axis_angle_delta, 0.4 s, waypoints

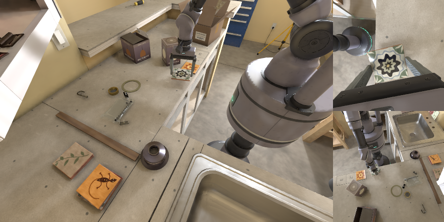R 468 -9 984, 0 1 -100, 95 30 0, 101. Camera 218 650 1472, 30 -58 -76, -88 -47 0

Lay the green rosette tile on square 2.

position: -1.0 -15.1 0.9; rotation: -0.03 0.00 -1.00 14.8; gripper: 9.1
